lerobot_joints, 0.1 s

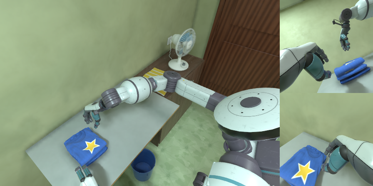R joints 120 15 -75 91 53 -83 82, 826 177 171, 1 26 -97, 100 -7 -1, 38, tips 21 29 153, 30 87 155, 6 87 154. L joints 121 96 -111 126 -75 -30 155, 671 395 120, 81 -30 -50, -49 12 -86, 38, tips 21 -29 153, 30 -87 155, 6 -87 155. Torso joints 324. Camera 267 518 970, 40 -61 -69, -84 -54 0
{"right_j1.pos": 120.2, "right_j2.pos": 14.6, "right_j3.pos": -75.0, "right_j4.pos": 90.5, "right_j5.pos": 53.3, "right_j6.pos": -82.9, "right_j7.pos": 81.8, "right_grip.pos": 32, "right_thumb_x.pos": 21.4, "right_thumb_y.pos": 28.9, "right_thumb_z.pos": 153.1, "right_index_x.pos": 29.7, "right_index_y.pos": 86.9, "right_index_z.pos": 154.8, "right_middle_x.pos": 5.6, "right_middle_y.pos": 87.1, "right_middle_z.pos": 154.4, "left_j1.pos": 120.7, "left_j2.pos": 95.6, "left_j3.pos": -110.9, "left_j4.pos": 126.1, "left_j5.pos": -75.1, "left_j6.pos": -30.1, "left_j7.pos": 155.0, "left_grip.pos": 32, "left_thumb_x.pos": 20.8, "left_thumb_y.pos": -29.0, "left_thumb_z.pos": 152.8, "left_index_x.pos": 30.3, "left_index_y.pos": -86.7, "left_index_z.pos": 154.9, "left_middle_x.pos": 5.7, "left_middle_y.pos": -87.3, "left_middle_z.pos": 154.9, "t1.pos": 324.1}

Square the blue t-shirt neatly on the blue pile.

{"right_j1.pos": 120.2, "right_j2.pos": 14.6, "right_j3.pos": -75.1, "right_j4.pos": 90.5, "right_j5.pos": 53.3, "right_j6.pos": -82.9, "right_j7.pos": 81.8, "right_grip.pos": 32, "right_thumb_x.pos": 21.4, "right_thumb_y.pos": 29.0, "right_thumb_z.pos": 153.1, "right_index_x.pos": 29.7, "right_index_y.pos": 86.9, "right_index_z.pos": 154.8, "right_middle_x.pos": 5.5, "right_middle_y.pos": 87.9, "right_middle_z.pos": 154.6, "left_j1.pos": 118.8, "left_j2.pos": 95.4, "left_j3.pos": -113.2, "left_j4.pos": 125.6, "left_j5.pos": -82.5, "left_j6.pos": -37.5, "left_j7.pos": 158.9, "left_grip.pos": 32, "left_thumb_x.pos": 20.9, "left_thumb_y.pos": -29.7, "left_thumb_z.pos": 152.8, "left_index_x.pos": 30.3, "left_index_y.pos": -86.6, "left_index_z.pos": 154.9, "left_middle_x.pos": 5.6, "left_middle_y.pos": -87.9, "left_middle_z.pos": 154.9, "t1.pos": 324.1}
